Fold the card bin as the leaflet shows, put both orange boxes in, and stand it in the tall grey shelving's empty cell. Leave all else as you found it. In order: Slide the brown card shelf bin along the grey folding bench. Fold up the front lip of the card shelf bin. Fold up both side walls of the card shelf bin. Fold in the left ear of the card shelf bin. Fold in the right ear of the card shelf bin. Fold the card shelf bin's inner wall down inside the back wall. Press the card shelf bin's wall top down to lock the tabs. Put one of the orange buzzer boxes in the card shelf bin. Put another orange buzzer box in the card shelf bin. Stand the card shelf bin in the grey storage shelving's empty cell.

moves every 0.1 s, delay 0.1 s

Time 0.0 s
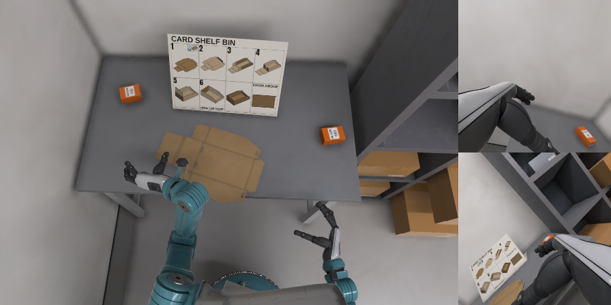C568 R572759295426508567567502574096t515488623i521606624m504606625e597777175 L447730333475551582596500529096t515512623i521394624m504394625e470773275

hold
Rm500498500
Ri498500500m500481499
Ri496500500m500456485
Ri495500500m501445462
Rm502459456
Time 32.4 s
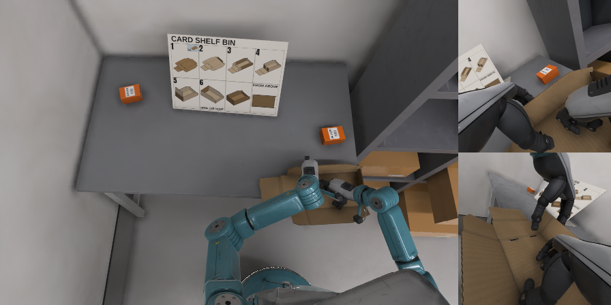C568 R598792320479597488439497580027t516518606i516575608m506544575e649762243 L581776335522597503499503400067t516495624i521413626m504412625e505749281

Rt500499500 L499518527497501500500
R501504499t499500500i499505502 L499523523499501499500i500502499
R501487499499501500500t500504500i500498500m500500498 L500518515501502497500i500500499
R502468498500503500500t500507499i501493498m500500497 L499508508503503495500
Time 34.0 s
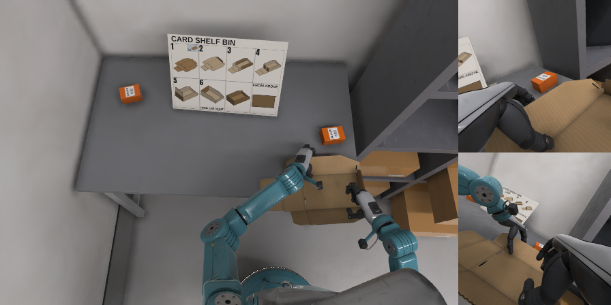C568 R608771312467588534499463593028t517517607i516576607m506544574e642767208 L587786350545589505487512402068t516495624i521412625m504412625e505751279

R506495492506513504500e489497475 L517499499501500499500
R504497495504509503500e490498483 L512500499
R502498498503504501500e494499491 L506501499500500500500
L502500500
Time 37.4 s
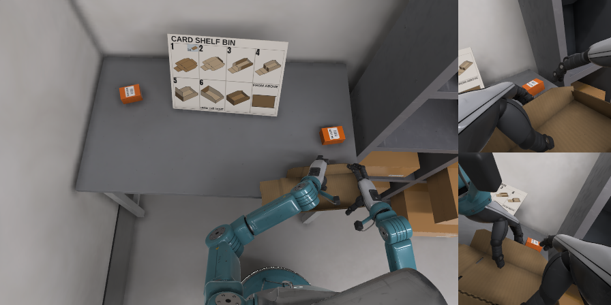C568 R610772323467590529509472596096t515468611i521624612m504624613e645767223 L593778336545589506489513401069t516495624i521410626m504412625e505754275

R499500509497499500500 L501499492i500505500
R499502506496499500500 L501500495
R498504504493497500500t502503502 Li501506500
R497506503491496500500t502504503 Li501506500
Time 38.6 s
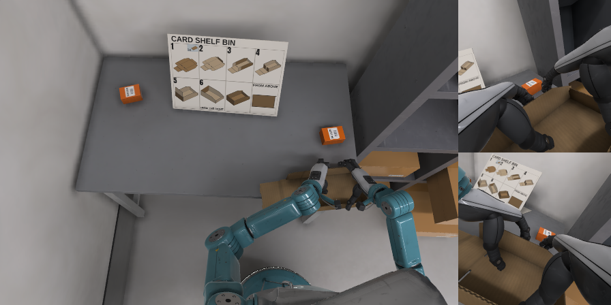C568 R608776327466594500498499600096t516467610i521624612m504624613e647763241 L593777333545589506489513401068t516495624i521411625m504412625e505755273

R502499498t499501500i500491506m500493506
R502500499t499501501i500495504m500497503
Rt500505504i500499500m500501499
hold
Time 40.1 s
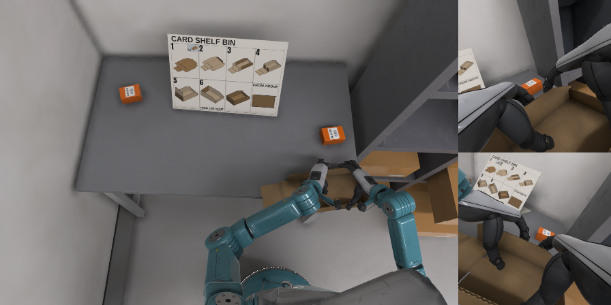C568 R608776326466594500498499600096t516471613i521619615m504621616e647763240 L594777333545589506489513401068t516495624i521412626m504412625e505755273

L497498511t500503500i500499500m500497500
L492493520t500509500i500492500m500491500
R500502501i500497502m500499501 L481481522t500514499i500488500m500486500
R499502502501502500500 L471472519501499502500t500514498i500485498m500485500e480486515
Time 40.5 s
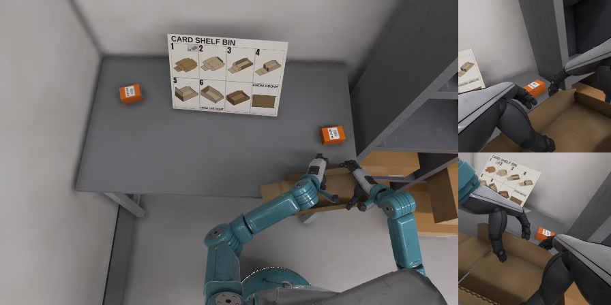C568 R608776326466594500498499600096t516471613i521620615m504621616e647763241 L591775338545589506488513401079t515500625i521407626m504406625e505753275

R499503503 L469473520504497506500i500489498e482484516
R499504503501502501500t499504502i500496502m500498500 L471480524506496510500
R500504503501503501500 L476486525508495513500t500502500
R499504502t499505503i499495502 L478491525509494514500
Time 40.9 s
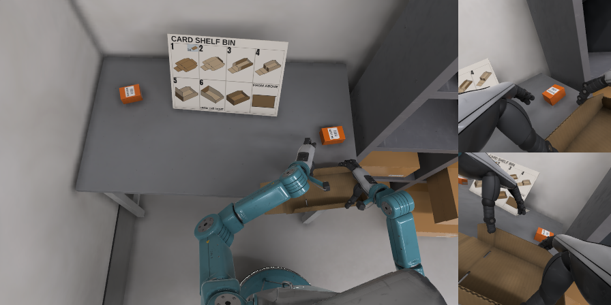C568 R608776328465594502501498600096t516472614i521620615m504621616e646764241 L577764349532593516492520402096t515512623i521394624m504394625e498746283

R499505502502502500500 L479493524509494514500
R499505503502503500500t499507504i499494503m500497501 L480493524509494513500
R499505503 L483495519507495511500
R499505502 L488496514505496508500
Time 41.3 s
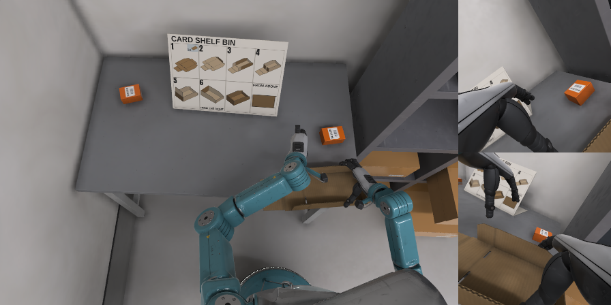C568 R608776329465594504504498600096t517472614i521618616m504620616e645764241 L568761359513595529495530405096t515512623i521394624m504394625e498742286

R499505501502501500500t498509504i500494502 L494498508503498504500
Rt498510505m500497501
Rt497511505i500494503
Rt497513506i500492504m500496502
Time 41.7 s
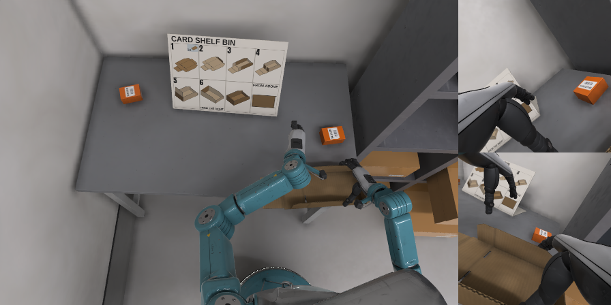C568 R608776329465594505505497600096t517473615i521617617m504619616e645764240 L566761361509594532496533406096t515512623i521394624m504394625e498741287

Rt497514506i500491504m500495502
Rt497514506
Rt497515506i500490504 L500501501
Rt497515506m501495502
Rt497516506i500489504m501494502 L500501501
L500501501
Rt497517507i500487505m500493502
hold
Rt497518507i499486505m500492502 L500508500
Rt498520507i499485505 L500521499
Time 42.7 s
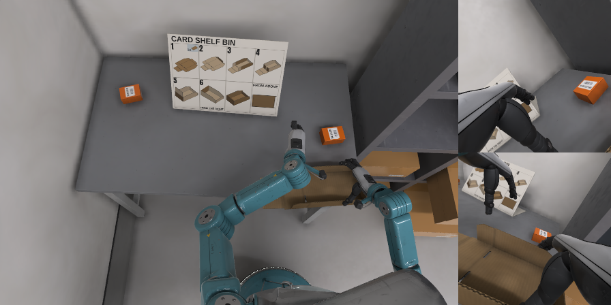C568 R608776329465594505505497600096t516475616i522617617m505618617e645764240 L566761361509594532496533406096t515512623i521394624m504394625e498742287

L499527496
Rt498521507i499484505m500491502 L499524491
Rt498522507i499483505m500490502 L500516485500503498500e489508491
L502508479500506497500e485506491
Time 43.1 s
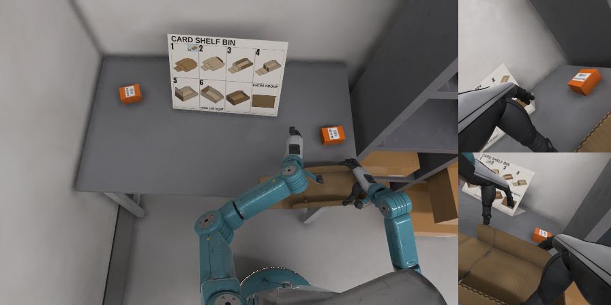C568 R608776329465593505505497600096t517476616i521617617m505618617e645764240 L566771358509594532495532406096t515512623i521394624m504394625e496746282

Rt498524508i499482506 L506503476499507496500e487506490
L512501477499507496500e492505492
R500506500t498525508i499480506m500489503 L517501481499507496500t500503499
L521500486499508496500
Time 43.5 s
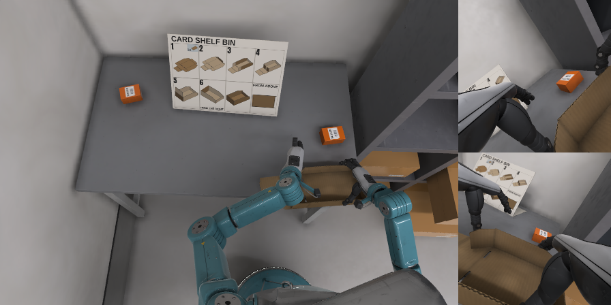C568 R608776329465593505505496600096t516476616i521617617m505618617e645764240 L568772349517594531488533406096t515510624i521394624m504394625e492748279

Rt498527508i499479506m500488503 L524500491498508496500
L526501496498507496500t502503499
Rt498528508i499478506m500487503 L526501503499505496500
L525500510499503497500
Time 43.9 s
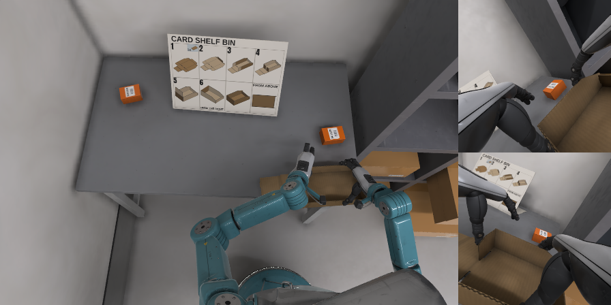C568 R608776329465594505505496600096t516476616i521616617m505618617e645764240 L580772345526593526479532408096t514513623i521394624m504394625e497749280

L521500516t503501500
L516500521t503500500
L510500520500500500500t503498501
L505500517
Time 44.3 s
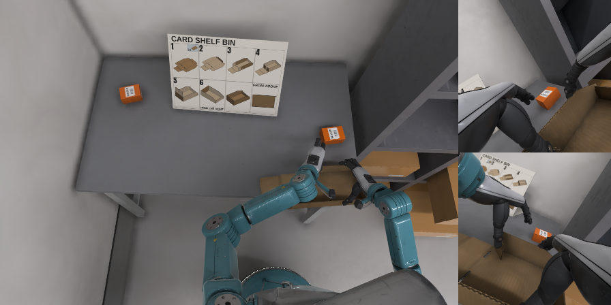C568 R608776329465594505505496600096t516477616i522616617m505618617e645764240 L588772352528593525478531408096t516516622i521394624m504394625e505746283

L503500511t501497501
Lt500496501
R499506499500500500500 L500500502
Lt499494502
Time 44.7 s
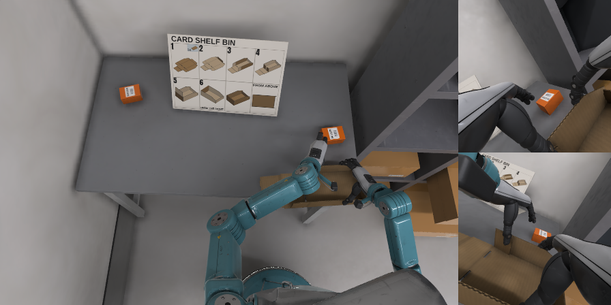C568 R608776329465593505505496600096t517477616i521617617m504618617e645764240 L589772355528593525478531408096t517516622i521394624m504394625e507745284

L497499495t499494502
Rt497526508i500477507m501486503 L494498484t498493502e487504496
L491489480t498494501
L491476484
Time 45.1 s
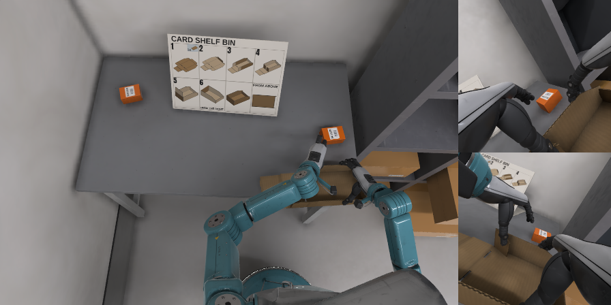C568 R608776329465593505505496600096t517477616i521617617m505618617e645764241 L588771350528593525478532408096t516510623i521394624m504394625e504746284

L493474491t499499500
L497486496t500503500
Lt500504499
hold
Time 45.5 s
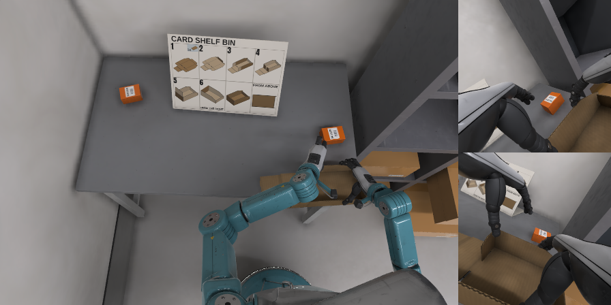C568 R608776329465593505505497600096t517477616i522617617m505618617e645764241 L585763347528593525478532408096t515511623i521394624m504394625e501745284

hold
hold
hold
Rt497525508 L491499481500503500500
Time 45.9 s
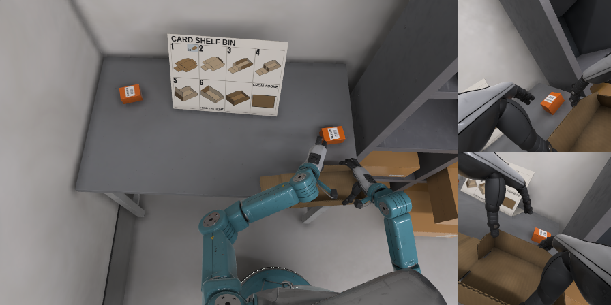C568 R608776329465593505506497600096t517477616i522617617m505618617e645764241 L585763347528593525478532408096t515512623i521394624m504394625e501745284

L483498460500506500500
L479497451500507500500e465508483
L479498452500507500500e466505483
L482504457500506500500e470505481
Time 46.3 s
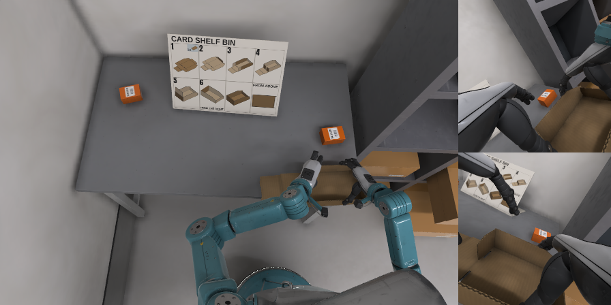C568 R608776329465593505506497600096t516476616i522616617m505618617e645764241 L579762331531592523471532410096t515512623i521394624m504394625e491748279

L484513464499505500500
L490522479499503500500
L496527495
L497520511
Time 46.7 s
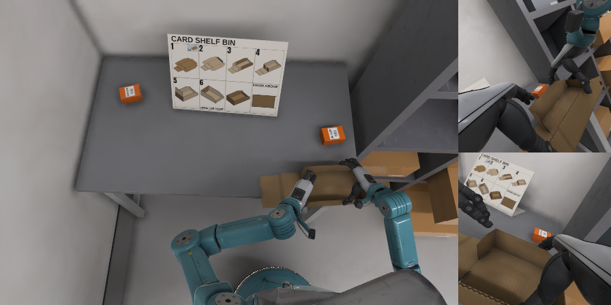C568 R608776329465593505506497600096t516476616i522616617m505618617e645764241 L573768318532592521465532412096t515512623i521394624m504394625e480751270

Rt497524508i499477507m500485504 L496509522
L499502527
L504501527
L511500525e513494516
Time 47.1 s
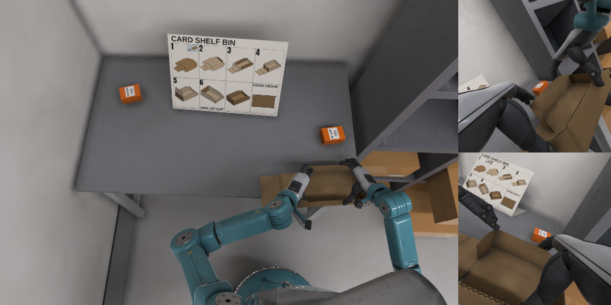C568 R608776329465593505505496600096t516476616i522616617m505618618e645764241 L573772328532593521465532412096t516513622i521394624m504394625e481750272

L517500521
L522500514
L526500507
L527500500
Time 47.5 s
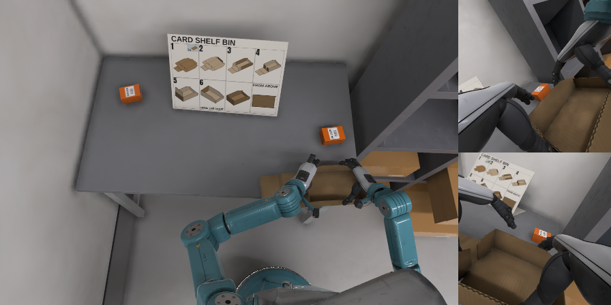C568 R608776329465593505505496600096t516476616i522616617m505618618e645764241 L582772335532593521465532412096t514513622i521394624m504394625e490749278

L526500493t501498500
L522500486
L518500483500500500500t502498500
L512500484t503498500
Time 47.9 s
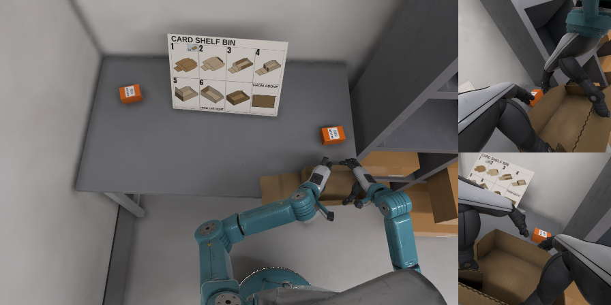C568 R608776329465593505505496600096t516476616i522616617m505618618e645764241 L590772331532593521465532412096t514511622i521394624m504394625e497751278

Rt497523507i499477506 L507501487t503498501
L504501492t503499501
R500506500 Lt505501500
Lt506503499
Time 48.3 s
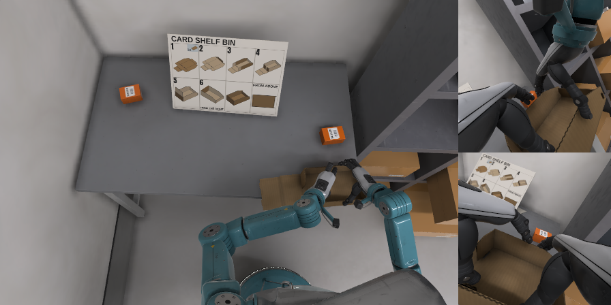C568 R608776329465593505504497600096t515476616i522616617m505618618e645764241 L593772327532593521465532412096t513505624i521394624m504394625e500753276

L500501501t506503499
L495499510t506504499e495494505
L489494518t506504499e491490509
Rt499523507i498477506 L488482518t503503500e491488512
L490473512
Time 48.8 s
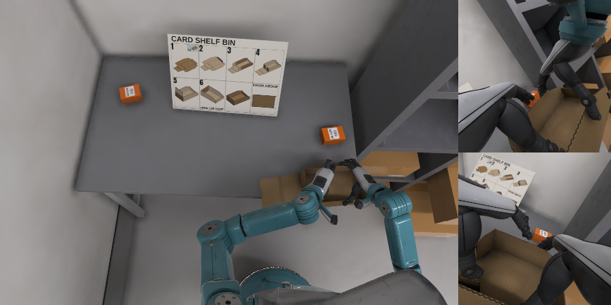C568 R608776329465593505504497600096t516476616i522616617m505618618e645764240 L590770331532593521465532412096t519507623i521394624m504394625e497749279

L495480506t498503500
Lt496503500
Lt496503500
Rt500522507i498476506m499485503
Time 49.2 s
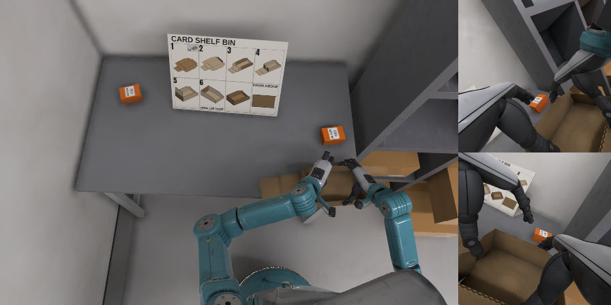C568 R608776329465593505504496600096t516476616i522616617m505618618e645764240 L588763333532592521465532412096t518510623i521394624m504394625e497747281

Lt499501500
hold
hold
L481502487504497502500t500497501i500503501m500504500
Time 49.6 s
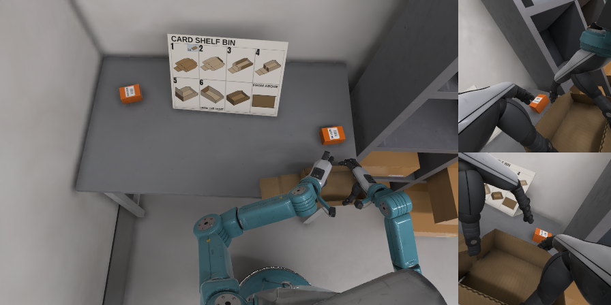C568 R608776329465593505504496600096t517476616i522616617m505618618e645764240 L588763333532593521465532412096t515512623i521394624m504394625e497747281

L462504473508494504500t500491501i500509501m500509500
L455505467509493504500t500489501i500511501m500512500
L456508469510492505500t500489500i500513500m500512500e465509471
L459517472512492506500t499488500i500511500m500512500
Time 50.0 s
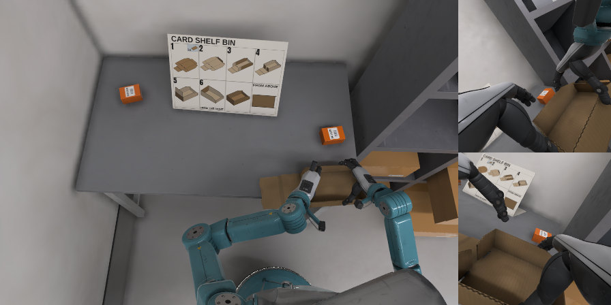C568 R608776329465593505504496600096t517476616i522616617m505618618e645764241 L573765323525591533471540413083t516502624i521404625m504404625e482752270

L462526474513491506500t500491501i500506501m500504500
L468534478514491506500t500498500i500501500m500501500
Rt498521507 L474538483514493506500t500496500i500502500m500501500e485508466
L484539491509496505500t501483498i500512499m500507499e492505479
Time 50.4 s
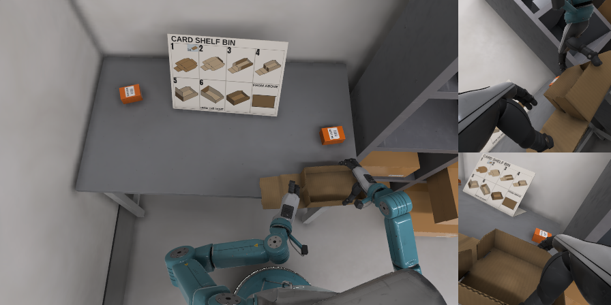C568 R608776329465593505504496600096t517476616i522616617m505618618e645764240 L559774314514585551477553418067t515493625i521412626m504411625e474755257

L493534500504498502500t499500500i500501500m500502500e499503490
L497521513t500503500i500498500m500501500
L498507520
L500490515500504500500t500503500
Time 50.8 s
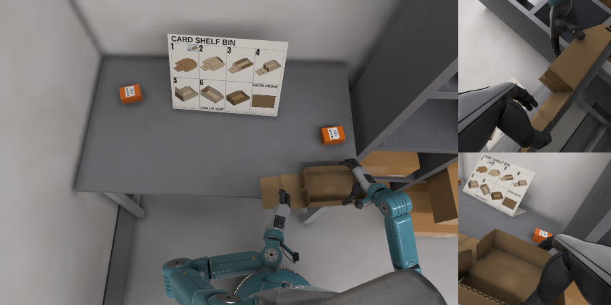C568 R608776329465593505504496600096t517476616i522616617m505618618e645764241 L554787315508580559478559422061t515490625i521415626m504414625e473756253

L503477506499508500500
L505470502498510501500
L507470501498512503500
L508473501497514505500e489480523
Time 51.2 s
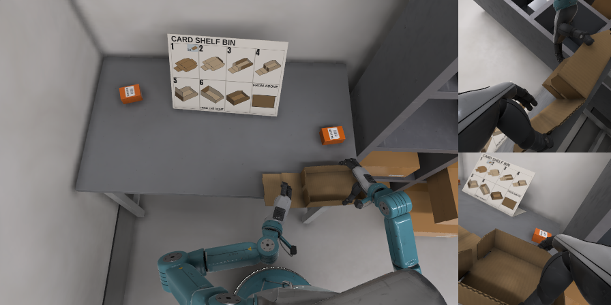C568 R608776329465593505505496600096t517476616i522616617m505618618e645764241 L556778318514582556468557425065t515494625i521414626m504414625e468751258

L509476502495515506500
L510479503494515507500t499498500
Rt497520507m500484504 L511480504494516508500
L513481506495516509500
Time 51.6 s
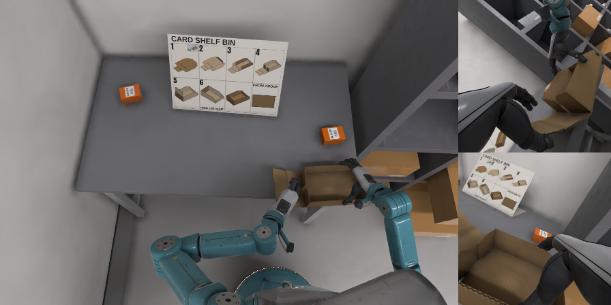C568 R608776329465593505505496600096t517476616i522616617m505618618e645764241 L560768318517587547447548430065t515494625i521414626m504414625e465741270

L514481509496515509500t500497500
L517482510496515509500
L520483510496515509500
L522485509497515509500
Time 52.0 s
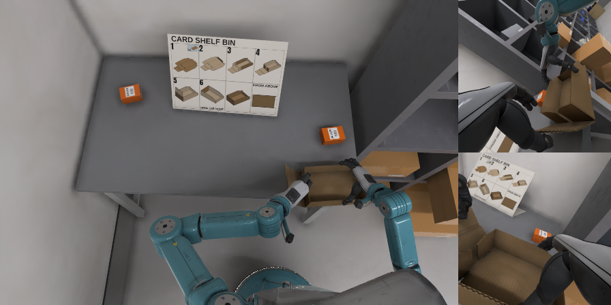C568 R608776329465593505505496600096t517476616i522616617m505617618e645764241 L565761321515591539429537441063t515492624i521414626m504414625e468733279

L524487509498515509500e521473528
L526490509499513508500
L528493508499510507500
L530498506499506504500
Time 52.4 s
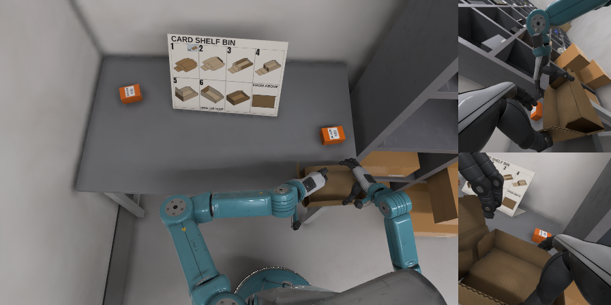C568 R608776329465593505505496600096t517476616i522616617m505617618e645764241 L575756324510593534413525457063t515492624i521414626m504414625e477723291

L531501506
L531507505
L528510503
L518508501t500499500
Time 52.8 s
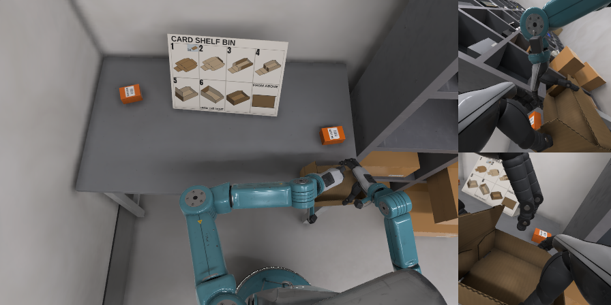C568 R608776329465594505505496600096t517476616i522616617m505617618e645764241 L590757327508594532410521461063t515493624i521414626m504414625e493723297

hold
hold
Rt497521507i499475507
Lt501497500
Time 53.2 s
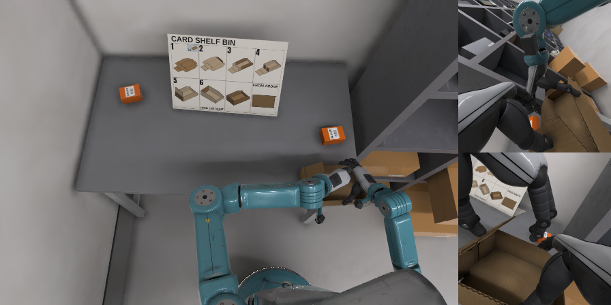C568 R608776329465593505505496600096t517476616i522616617m505617618e645764241 L592758327508594533410521461065t514494624i521414626m504414625e494724297

L497498501
L482491501t501496500
L465483500500501500500
L456483498500503500500t501497500e455482493
